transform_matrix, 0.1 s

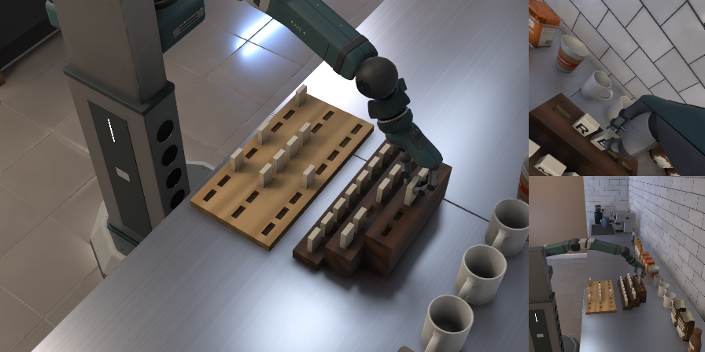R -73 -781 1011, -9 1 -100, -7 -100 0, 7, tips 15 35 124, 25 56 126, 6 58 126. Base. Camera -960 -1090 2099, 52 39 -76, 58 -81 -2
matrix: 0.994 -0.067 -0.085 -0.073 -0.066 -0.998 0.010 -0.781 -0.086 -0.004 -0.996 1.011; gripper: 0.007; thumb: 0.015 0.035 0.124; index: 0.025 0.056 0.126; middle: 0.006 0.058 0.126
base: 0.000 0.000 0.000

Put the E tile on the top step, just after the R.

matrix: 0.994 -0.065 -0.085 -0.073 -0.065 -0.998 0.008 -0.782 -0.085 -0.003 -0.996 1.006; gripper: 0.000; thumb: 0.017 0.052 0.119; index: 0.022 0.046 0.123; middle: 0.005 0.051 0.122
